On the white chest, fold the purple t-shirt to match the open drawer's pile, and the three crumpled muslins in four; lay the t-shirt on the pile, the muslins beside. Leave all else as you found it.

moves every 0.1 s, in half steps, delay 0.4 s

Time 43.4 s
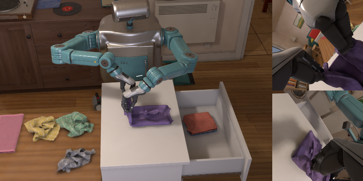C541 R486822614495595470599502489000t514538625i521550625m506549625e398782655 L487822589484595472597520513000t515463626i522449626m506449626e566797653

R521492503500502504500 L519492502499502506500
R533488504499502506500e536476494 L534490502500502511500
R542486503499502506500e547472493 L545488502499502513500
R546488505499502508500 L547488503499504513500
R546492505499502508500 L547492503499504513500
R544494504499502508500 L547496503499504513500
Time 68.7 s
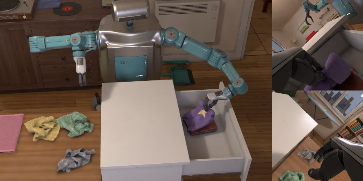C541 R427817641500600500505500400030t515525624i521569625m504569625e361790691 L595860630468595496594532514000t516463624i522448626m502453625e616824700

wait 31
L504504500500500496500
L508508501502500490500
L512512503502500486500
L516518503502500481500
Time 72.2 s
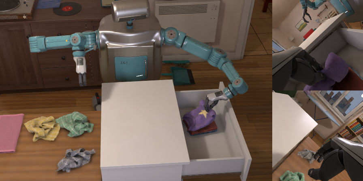C541 R427817641500600500505500400030t515525624i521569625m504569625e361790691 L596861631471596496595529514000t516463624i522448626m502453625e617824700

L516520503503500479500
L514522504503500477500
L512522503503500479500
L510524502503500479500
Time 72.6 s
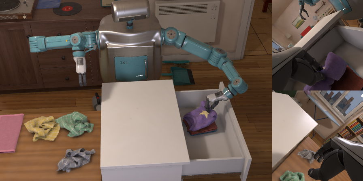C541 R427817641500600500505500400030t515525624i521569625m504569625e361790691 L598863631479598497597522514000t516463624i522448626m502453625e617823700

L507524503503500479500
L505524502503500479500
L505526502503500479500
L504528502504500480500
